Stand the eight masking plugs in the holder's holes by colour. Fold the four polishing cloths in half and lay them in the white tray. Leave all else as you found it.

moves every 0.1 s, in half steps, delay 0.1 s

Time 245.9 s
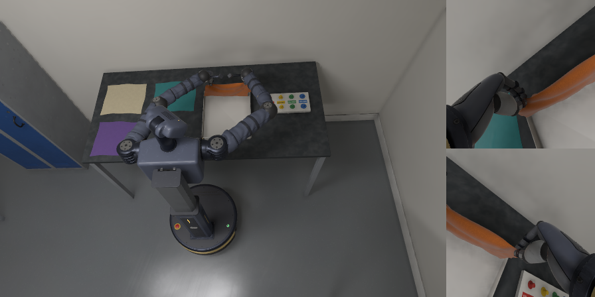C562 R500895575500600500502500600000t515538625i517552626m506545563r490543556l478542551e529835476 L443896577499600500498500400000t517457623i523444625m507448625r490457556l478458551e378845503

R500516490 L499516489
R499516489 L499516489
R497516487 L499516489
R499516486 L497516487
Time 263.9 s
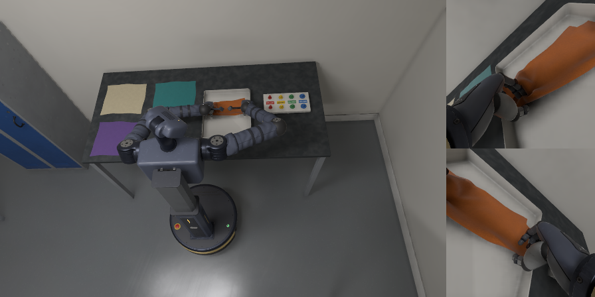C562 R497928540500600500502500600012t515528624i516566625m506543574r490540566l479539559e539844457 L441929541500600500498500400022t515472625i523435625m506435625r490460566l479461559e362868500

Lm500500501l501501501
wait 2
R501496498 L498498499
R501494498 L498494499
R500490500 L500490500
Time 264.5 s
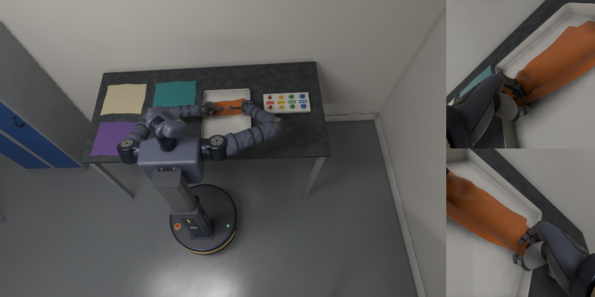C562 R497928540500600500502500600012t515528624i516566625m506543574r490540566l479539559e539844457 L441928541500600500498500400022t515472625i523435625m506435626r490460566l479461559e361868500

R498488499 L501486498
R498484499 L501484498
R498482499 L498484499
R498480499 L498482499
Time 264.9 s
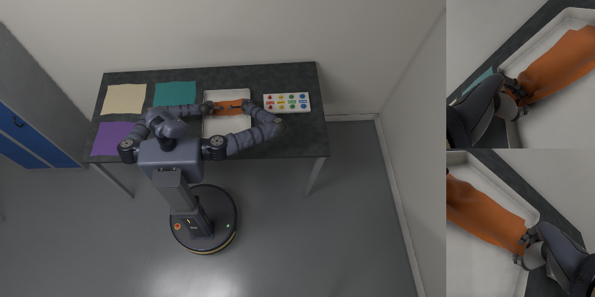C562 R497925540500600500502500600012t515528624i516566625m506543574r490540566l479539559e540843456 L441925541500600500498500400022t515472625i523434625m506435626r490460566l479461559e361867501

R498480499 L498480499
R498478499 L498478499
R498476499 L498476499
R498474499 L498474499
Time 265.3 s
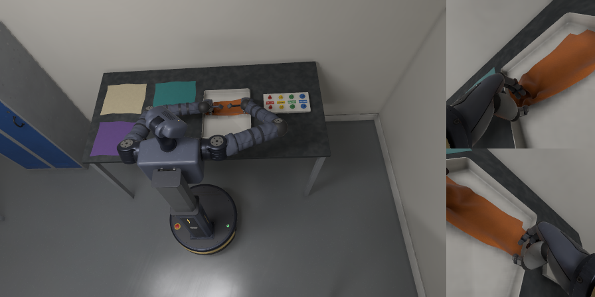C562 R497919540500600500502500600012t515528624i516566625m506543574r490540566l479539559e540841454 L441919541500600500498500400022t515472625i523434625m506435626r490460566l479461559e360865502

R497474497 L498472499
R497478497 L497478497
R498484499 L498486499
L500492500
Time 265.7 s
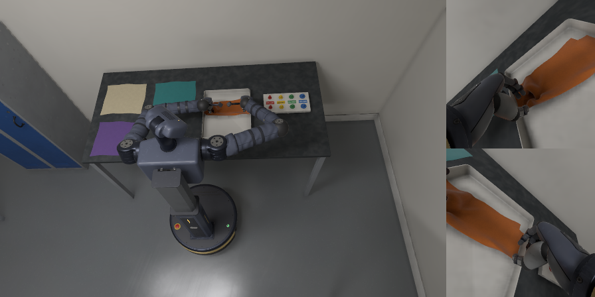C562 R496915539500600500502500600012t515528624i516566625m506543574r490540566l479539559e541840453 L440916540500600500498500400022t515472625i523434625m506435626r490460566l479461559e360863503

hold
hold
R500498500
hold
hold
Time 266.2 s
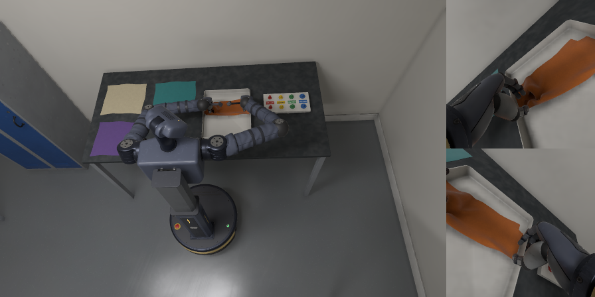C562 R497915540500600500502500600012t515528624i516566625m506543574r490540566l479539559e541840453 L440915540500600500498500400022t515472625i523434625m506435626r490460566l479461559e360863503

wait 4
Lt500503501i500495502m500503498
Lt499515502i498483503m499514487
Lt500529501i495470501m499519470
Lt501532498i496468497m500517459
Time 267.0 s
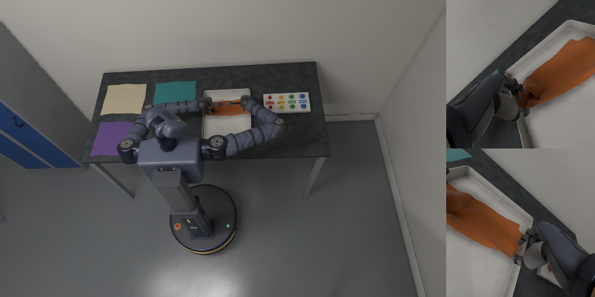C562 R497915540500600500502500600012t515528624i516566625m506543574r490540566l479539559e541840453 L441915540500600500498500400038t514486627i522417628m505449611r490460566l479461559e360863503

Lt501526496i495477495m501508465
Li495489497m501503483
Lm500501494
Lm500500496
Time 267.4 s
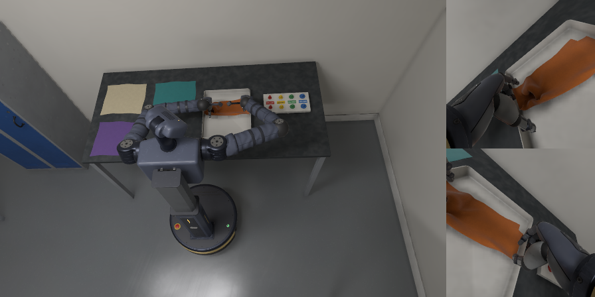C562 R497915540500600500502500600012t515528624i516566625m506543574r490540566l479539559e541840453 L441915540500600500498500400070t515511623i515394624m506457578r490460566l479461559e360863503

hold
Lm500499498
Rt500495500i500504500 L497498500t500492501i501503501
R495492503t500494500i500505500 L492492504t500483502i500511502
R485484509503500500500 L487484510501500498500t500484501i500514501
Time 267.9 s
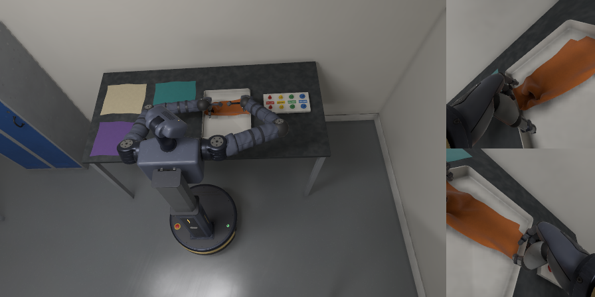C562 R497915540500600500502500600015t515526624i516568625m506543574r490540566l479539559e541840453 L440915541500600500498500400066t515508624i515397624m506456575r490460566l479461559e359862503

R474476515 L477476515503500500500t500487500i500514500
R468472520503500500500 L469472519503500500500t500488500i500511500
R461478522 L461480522503500500500t500486500i500513500
R457488524503500500500 L457488524t500486500i500513500
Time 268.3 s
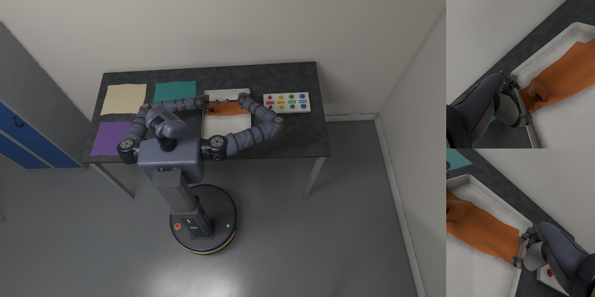C562 R490909544500600502501498600020t515522624i516571625m506543574r490540566l479539559e539840458 L434910545500600502498502400035t515487625i515416625m506456575r490460566l479461559e353860504

R450494529e479500545 L451494527i500512500
R445500529e471500554 L446498531t500498500i500503500m500500499
R438500532e467500559 L438502532500498500500t500502500i500502500
R432500535e462506559 L431502534t500499500i500504500e444494498
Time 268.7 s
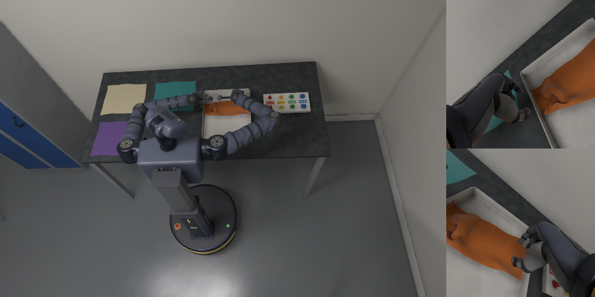C562 R480909549500600503502497600020t515522624i516571625m506543574r490540566l479539559e533840469 L424909550500600502498502400023t515479624i515426625m506456574r490460566l479461559e343859504

R428500537 L427500535t500490498i501512498m500500498r500500498l500500499e440488494
R424500536500498500500 L423498537t500498500i500502500m500500501r500500499l500500501e438488490
R421500536 L420502535m500500501r500500501l500500501e436494486
R417498538 L418500536r500500501l500500501e440494484
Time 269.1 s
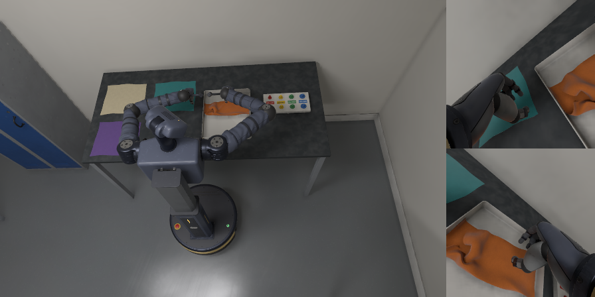C562 R461909558500600502501498600020t515522624i516571625m506543574r490540566l479539559e522842483 L405909559500600502499502400018t515476624i516430625m506457574r490460566l479461560e329857502

R417500538 L417500538e443490484
R417502538 L417502538
R418502536 L417502538
R418502533 L420502535
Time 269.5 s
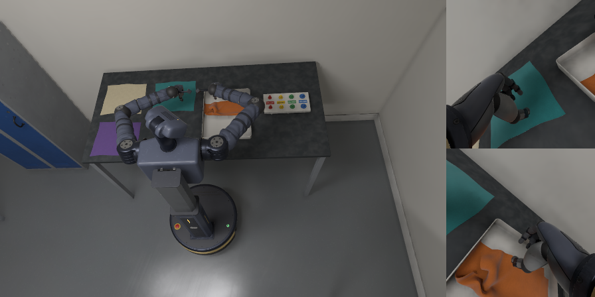C562 R443909567500600502501498600020t515522624i516571625m506543574r490540566l479539559e508844494 L387909567500600502499502400020t515478624i515429625m506457574r490460566l479461560e318856498

R421502533e424504541 L422500532
R425500531 L423500530
R430500531 L429502530
R436502527 L435504529500498500500
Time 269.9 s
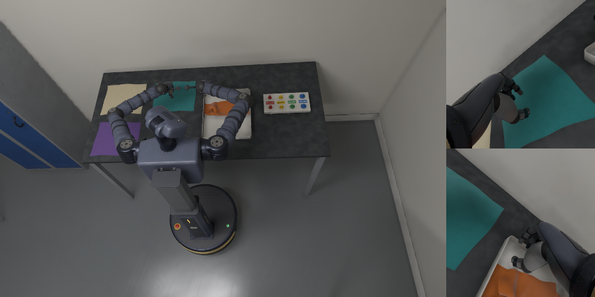C562 R426910574500600502501498600020t515522624i516571625m506543574r490540566l479539559e492845502 L370910574500600502499502400020t515478624i515429625m506457574r490460566l479461560e310855494

R441502527 L441504524e478490489
R447506524 L447506521
R448514522 L448512522
R447524521500498500500e436512509 L448524522
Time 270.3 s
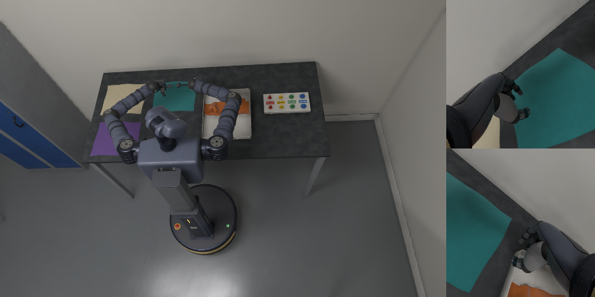C562 R416911579500600502501498600020t515522624i516571625m506543574r490540566l479539559e478848505 L359911579500600502500502400020t515478624i515429625m506457574r490460566l479461560e306854492

R449534520e432516506 L449534520
R452540520e436522499 L452542517
R460544517 L459544515
R469542513 L469542513
